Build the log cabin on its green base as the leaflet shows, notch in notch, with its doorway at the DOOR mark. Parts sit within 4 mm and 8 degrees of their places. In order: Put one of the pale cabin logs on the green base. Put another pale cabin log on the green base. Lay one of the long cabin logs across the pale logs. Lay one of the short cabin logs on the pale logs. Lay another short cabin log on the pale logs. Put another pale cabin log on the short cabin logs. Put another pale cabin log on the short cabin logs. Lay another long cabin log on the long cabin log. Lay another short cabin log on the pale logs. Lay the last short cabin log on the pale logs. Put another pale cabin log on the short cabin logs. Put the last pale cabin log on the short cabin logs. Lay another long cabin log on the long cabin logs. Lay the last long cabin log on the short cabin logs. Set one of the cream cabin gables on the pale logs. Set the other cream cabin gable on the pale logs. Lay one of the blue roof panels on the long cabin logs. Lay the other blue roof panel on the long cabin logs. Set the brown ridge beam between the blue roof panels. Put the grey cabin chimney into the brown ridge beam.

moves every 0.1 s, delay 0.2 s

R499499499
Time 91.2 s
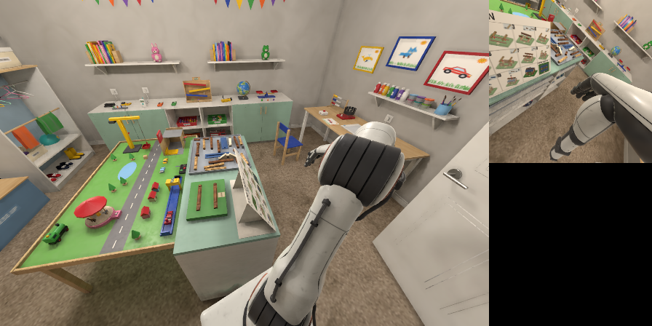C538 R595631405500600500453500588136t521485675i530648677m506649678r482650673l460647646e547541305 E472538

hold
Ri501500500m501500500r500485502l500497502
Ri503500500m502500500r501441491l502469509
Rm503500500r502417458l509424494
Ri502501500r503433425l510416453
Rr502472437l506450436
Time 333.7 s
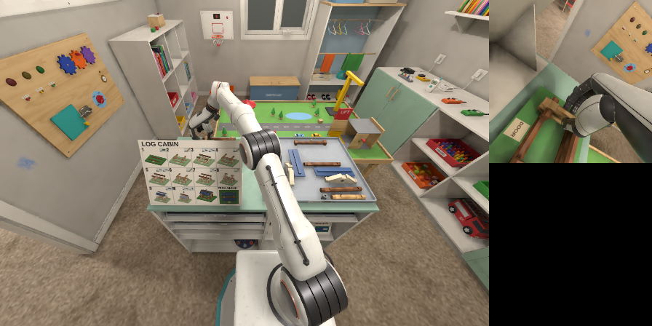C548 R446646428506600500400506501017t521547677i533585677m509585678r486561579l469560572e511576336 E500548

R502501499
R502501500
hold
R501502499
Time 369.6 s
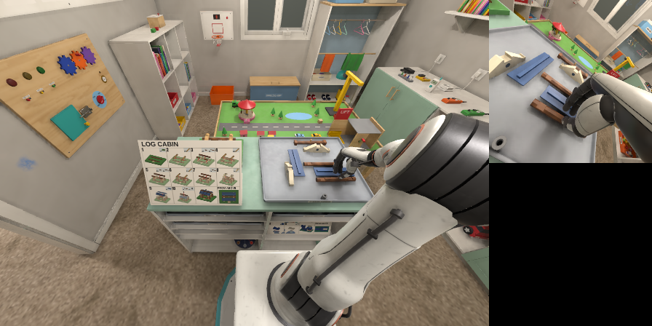C548 R617652375500600501497499600010t521550676i534581678m509581677r486557594l470556584e559533283 E500548

Rt500499500i499500500m499500500r500500501l501501500
Rt500503499i500499499m500498499r500500499l500501499
Rt501507499i500497499m500497499r500500496l500501497
Rt501510497i500495498m500495498l501501496
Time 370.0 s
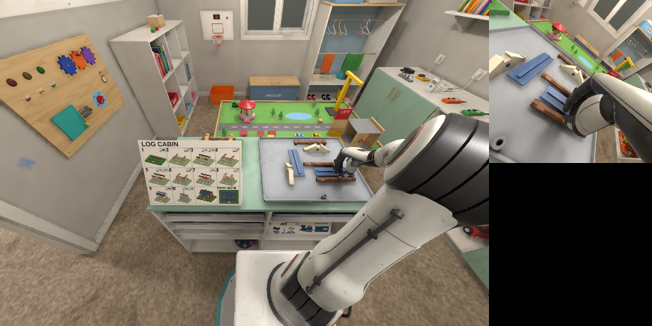C548 R617652375500600501497499600004t522554675i533579677m509579677r486557592l470556583e559533282 E500548

Rr500500496l501501496
Rt499492503i501505502m500505502r500500503l500500502
R499504499r500501505
R499511499500501499500
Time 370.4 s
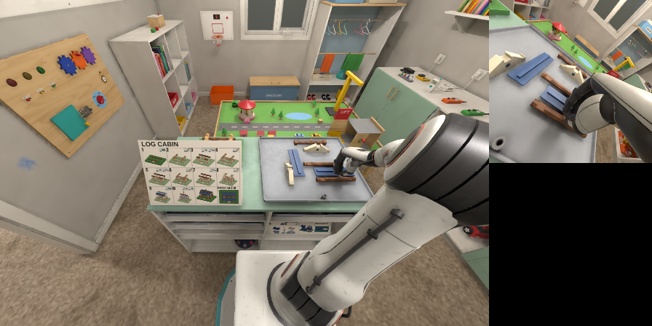C548 R617652375500600501497499600000t522560673i533576676m509575675r486557588l470557579e559533282 E500548

R499516499r500500503l500500502
R499516498l500499502
R498511496500500500500
R495505491l501499501
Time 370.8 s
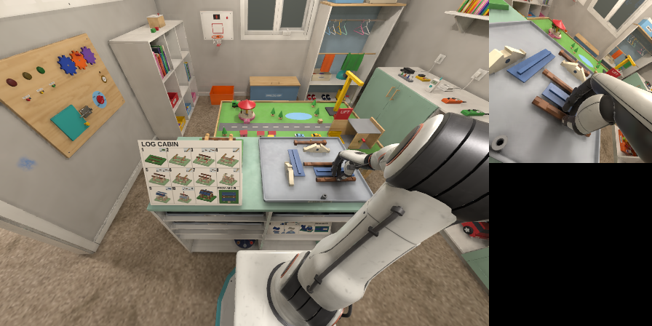C548 R617657375501600500498500600008t521552677i534581678m509581678r486558593l469556583e561533284 E500548

R493501487
R492501486
R493501487m500499500
R493501488
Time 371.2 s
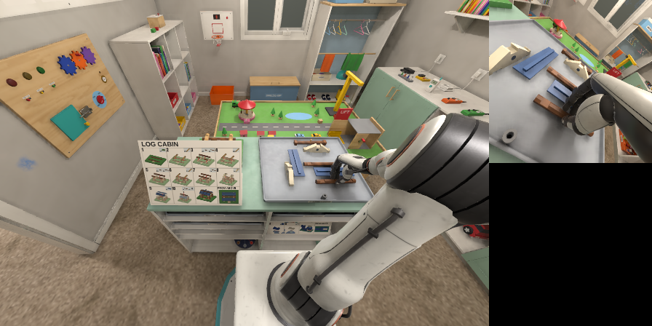C548 R615660372501600501498499600009t521551677i534581678m509582678r486557594l470555585e560533283 E500548

R494501490
Rm500498500
Rt500501499i499499500m500498499
hold
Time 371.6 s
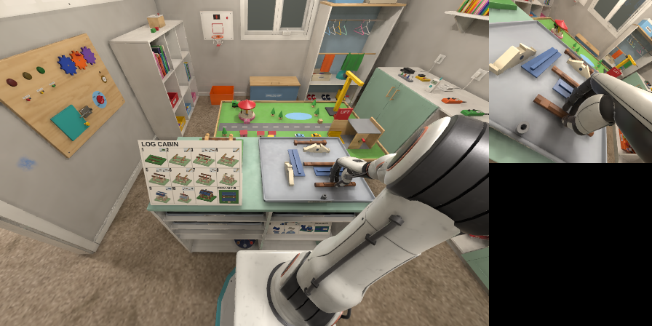C548 R612660367501600501498499600009t521551677i534581678m509582678r486557594l470555585e557532280 E500548

hold
Rt500495500i500506500m500505500
Rt500489500i500513500m501511500
Rt500488500i500513500m501512500
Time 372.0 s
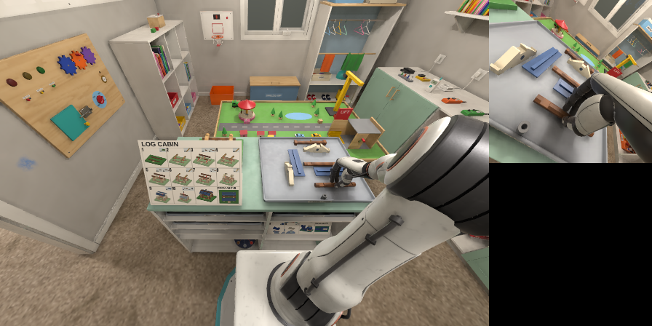C548 R612660367501600501498500600009t521551676i533581678m509582678r486557594l470555585e557532280 E500548

R500499500t500494500i500506500m500506500
Rt500499500i501499500m499501500
Rt500501500m499499500
Rt500501500m500499500
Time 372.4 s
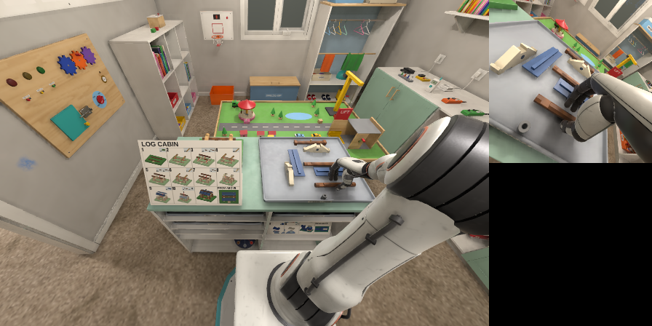C548 R612660367501600500498500600033t521540676i533594678m509593678r486557594l470555585e557532280 E500548

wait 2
R500499500
hold
R500500500
R500503500
R501507500
R500508500
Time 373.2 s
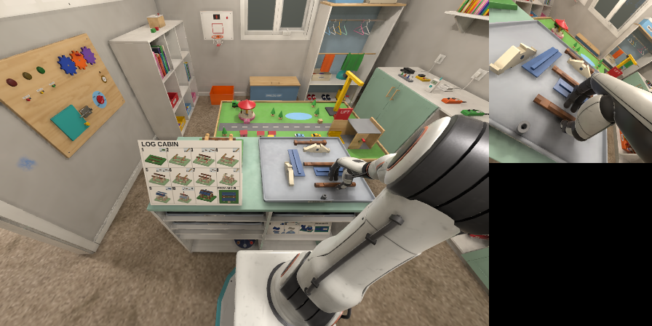C548 R612660367501600500498500600030t521541676i534592678m509592678r486557594l470555585e558532280 E500548

hold
hold
R500499499
hold
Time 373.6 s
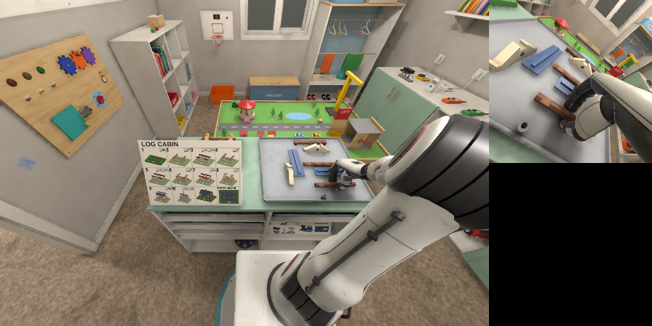C548 R613663367501600500498500600030t521541676i534592678m509592678r486557594l470555585e559532281 E500548

Rt500504500i500495500m500495500
hold
Rt500504500i500494500m500495500
Rt500504500i500494500m500495500
Rt500499500i499494500m500495500
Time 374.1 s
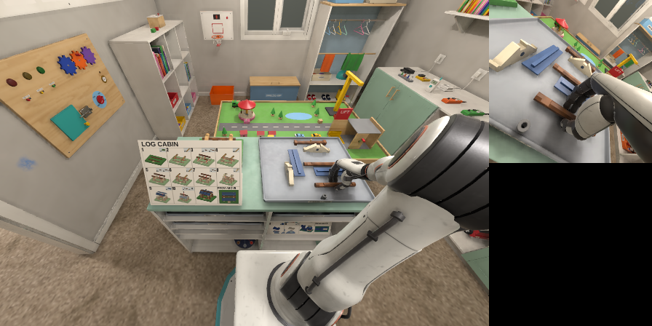C548 R613663367501600500498500600023t521544676i534588678m509588678r486557594l470555585e559532281 E500548

Rt500501500i499498500m500499500
Rt501508498i499497499m500499499r500500498l500500499
Rt502515496i499496498m500497498r500500496l501500496
Rt502516495i499493497m499495497r500500496
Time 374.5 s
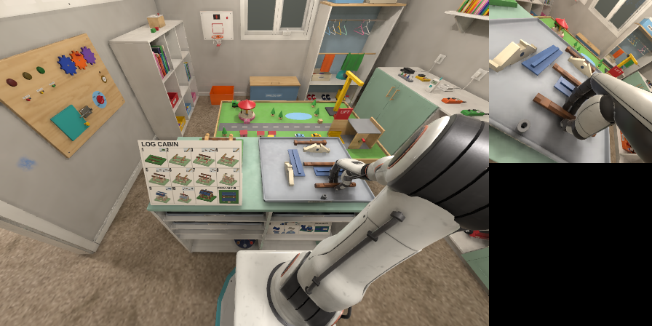C548 R613663367501600500498500600020t521543677i534583679m509584678r486557594l470555585e559532281 E500548

Rm499494497r500500496l501501496
Rt501514496i499491497m499493497r500500496l501501496
Rr499500496
R499493500r499501496l500501497
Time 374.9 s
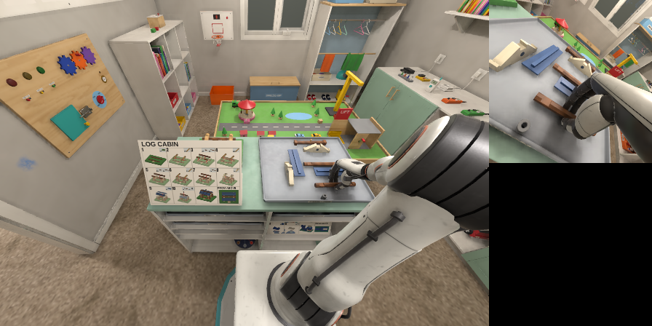C548 R613663367501600500498500600017t521546676i534584678m509585677r486557590l470556580e559532281 E500548

R499482500r500501496l500501497
R496473502
R489470506r500501496l500501497
R479474513
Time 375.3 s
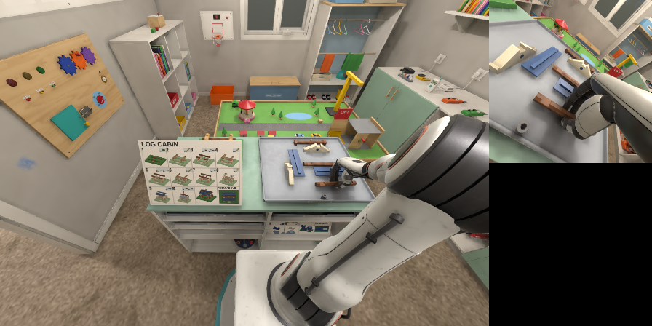C548 R613659367501600500498500600017t521546676i534584678m509585677r486558585l470557576e557532280 E500548

R469481520
R462488524r499502498l500501499
R458492526
R455494528500501500500
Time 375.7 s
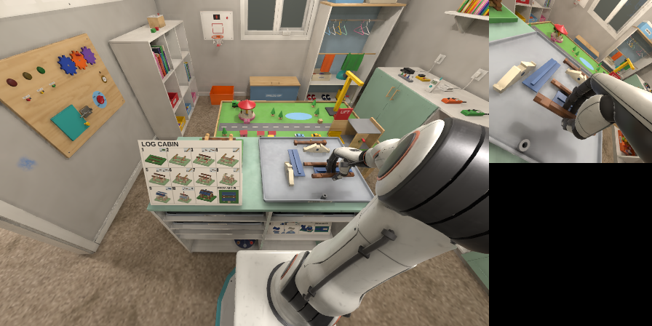C548 R604648373501600500498500600017t521546676i534584678m509585677r486558581l469558573e550530276 E500548

R456495528
R456494527
R457494527
R456494528
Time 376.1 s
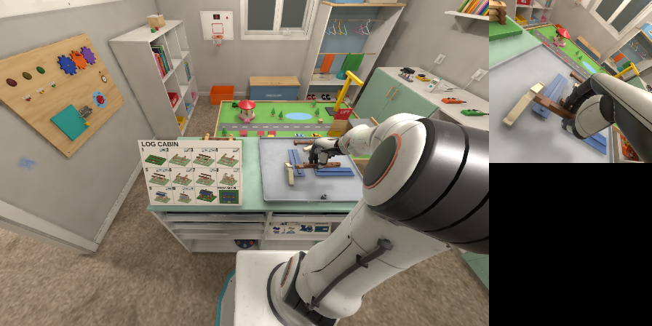C548 R585646386501600499499501600017t521546676i534584678m509585677r486560580l469559572e546529276 E500548

R455494528
R455494527501501501500
R455494526
R455494525
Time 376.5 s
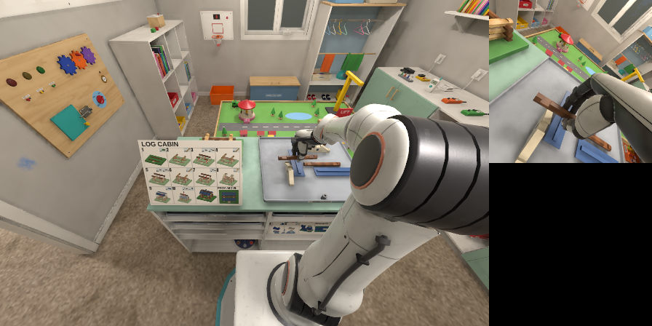C548 R569644397502600499499501600017t521546676i534584678m509585677r486560580l469559572e544530279 E500548

R454495524
R453494524
R453494523501501501500
R452494522
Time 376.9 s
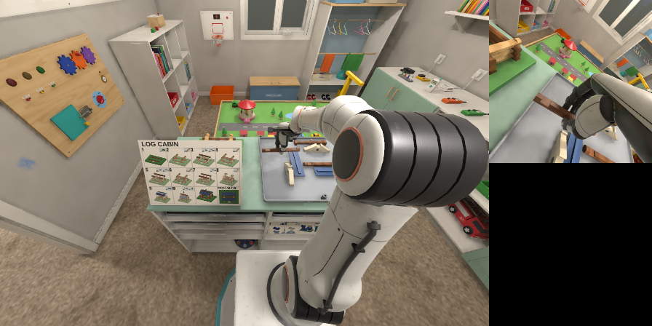C548 R549642409501600499500501600017t521546676i534584678m509585677r486560580l469559572e541531285 E500548

R452494519
R453494517
R451493516
R450493515
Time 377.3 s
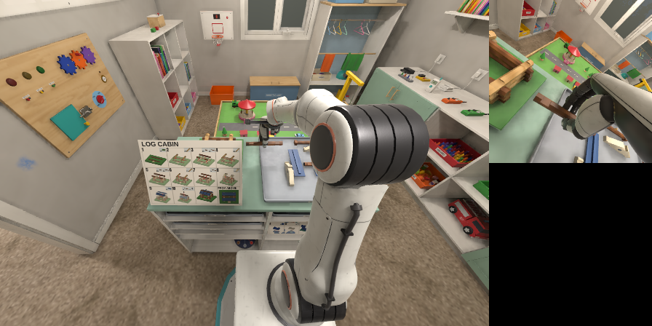C548 R528640419501600499501501600017t521546676i534584678m509585677r486560580l469559572e536533293 E500548

R451494515501501501500
R451494514
R451494514
R451493514501500500500
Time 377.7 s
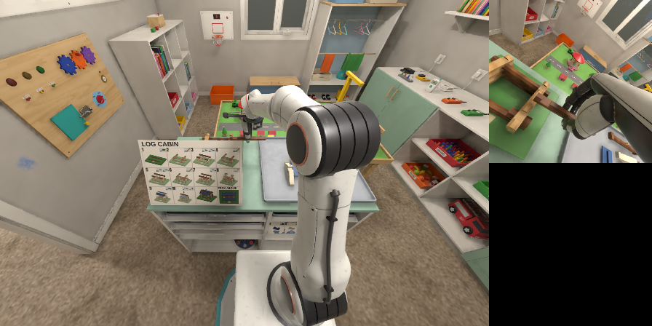C548 R506638427501600499501501600017t521546676i534584678m509585677r486560580l469559572e529537300 E500548

R452494514
R451495514
R452497513501501501500
R463503510
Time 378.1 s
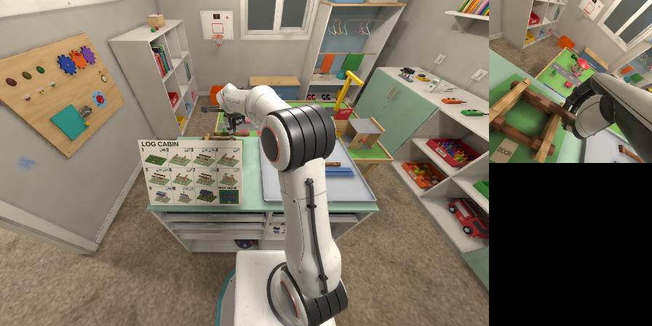C548 R481635435501600499503501600017t521546676i534584678m509585677r486560580l469559572e521543308 E500548

R479513506
R492514502
R499507500
hold
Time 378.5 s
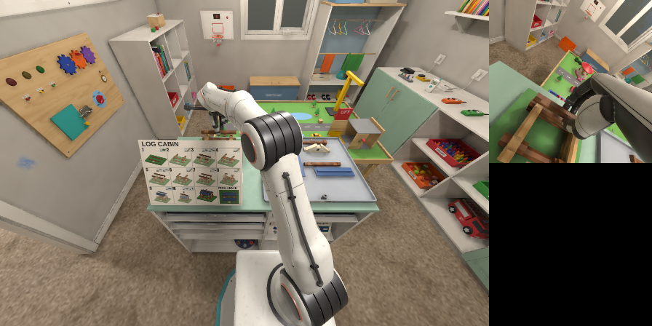C548 R465637439501600499504501600017t521546676i534584678m509585677r486560580l469559572e513551315 E500548

hold
hold
hold
hold
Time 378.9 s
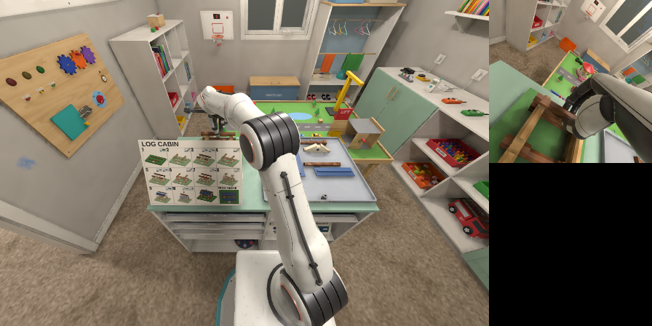C548 R464640440501600500503500600017t521546676i534584678m509585677r486560580l469559572e512551316 E500548

R502498499
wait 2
R501498499
hold
R501499499
R501504499501501500500
R501509500501502500500
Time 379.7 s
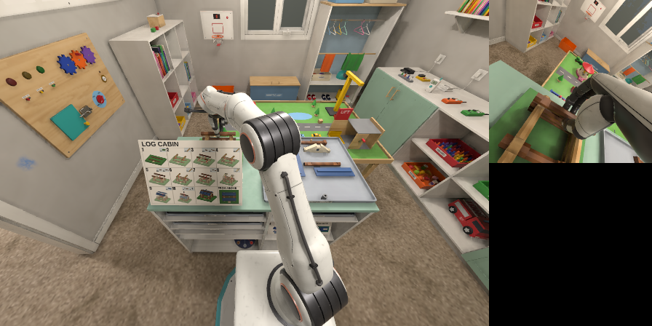C548 R465639440501600500503500600017t521546676i534584678m509585677r486560580l469559572e512551316 E500548

R501510499
R501508499
hold
hold
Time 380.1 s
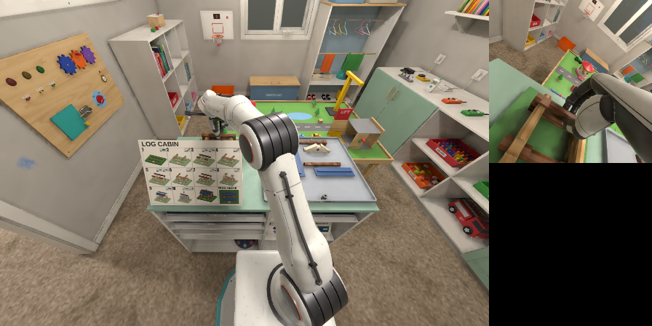C548 R465643440501600500505500600017t521546676i534584678m509585677r486560580l469559572e512551316 E500548

R501499499
hold
Rt501511498i498493498m500495498r500501500
Rt500504499i499498499m500498499
Rt500499500i500501500m500501500r500499500
Ri501501500m500502500r500499500
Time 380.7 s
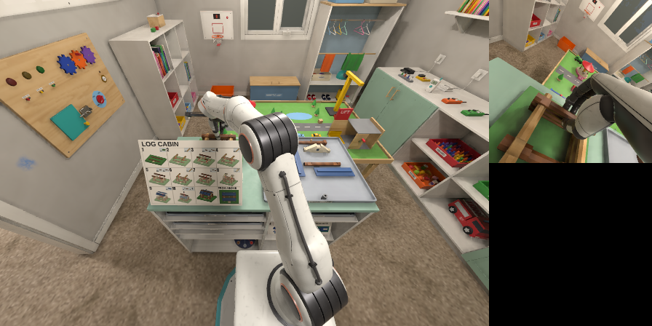C548 R465644440501600501505499600017t521546676i534584678m509585677r486560580l469559572e512552316 E500548

Rt500499500i500502500m500502500
Rt500498500i500502500m500502500
Rt500497500i500504500m500503500
Rm500503500l500500501
Rt501499500i500504500m500503500r500497504l500499502
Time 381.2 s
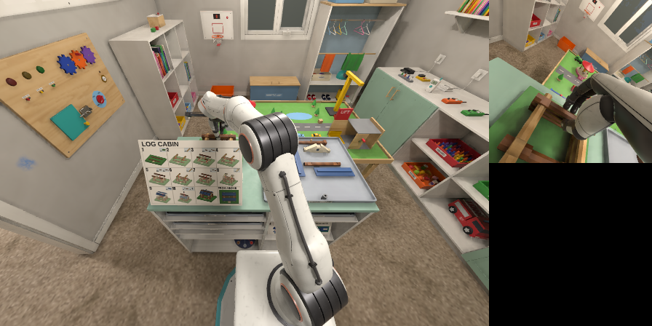C548 R465644440501600501505499600022t521544676i534586678m509587678r486559580l469559572e512552316 E500548

Rr500498509l501497507
Rr500499507l501498505
Rr500500504l501498507
Ri499500500r500500503l501499506
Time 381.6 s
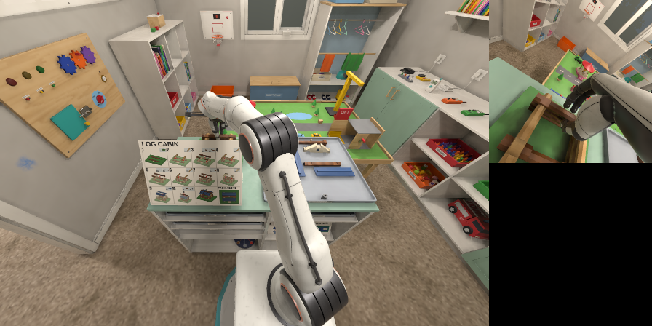C548 R465644440501600501505499600029t521541676i534591678m509591678r486557585l469557576e512552316 E500548

Rr500500503l501499504
R501497499r500500503l501500502
R501487499r500500503
R502476499l500500501
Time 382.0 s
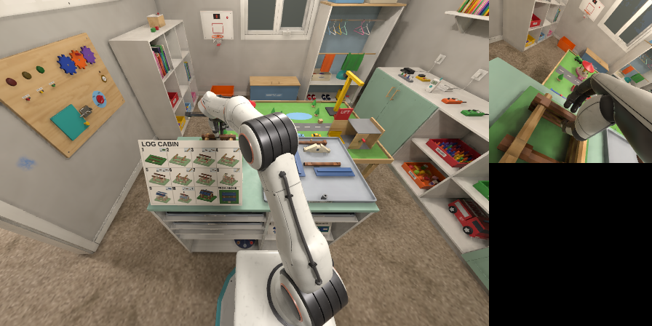C548 R465644440501600501505499600029t521541676i533592678m509591678r486557590l470555583e512552316 E500548

R510471497
R521474494
R533484490
R544495488
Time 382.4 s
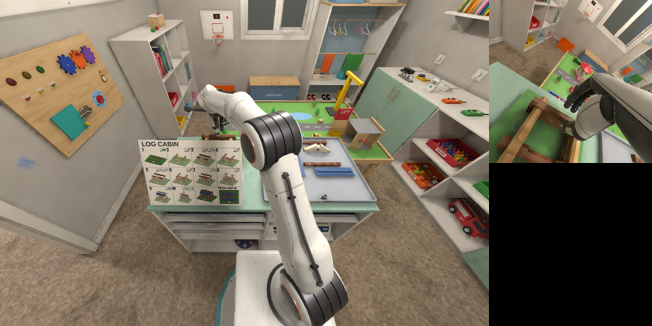C548 R466636440501600501505499600029t521541676i533592678m509591678r486557593l470555585e513549314 E500548

R549503487
R551506486499499500500
R551506486
R551507486
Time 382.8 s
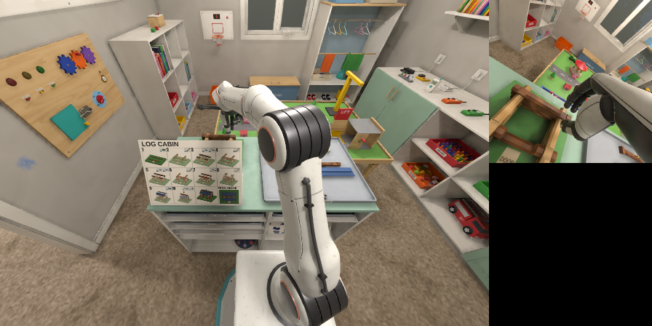C548 R484633435501600501505499600029t521541676i533592678m509591678r486557593l470555585e522542307 E500548

R551507486
R551507486
R551507486
R551507486
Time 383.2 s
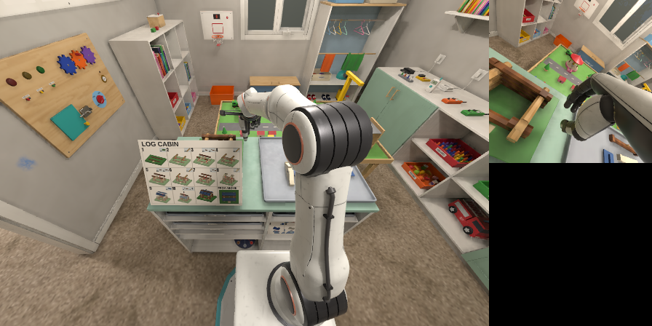C548 R503636430500600501504499600029t521541676i533592678m509591678r486557593l470555585e530537300 E500548

R551507486500499499500
R551507486
R551507486
R551506487499500500500
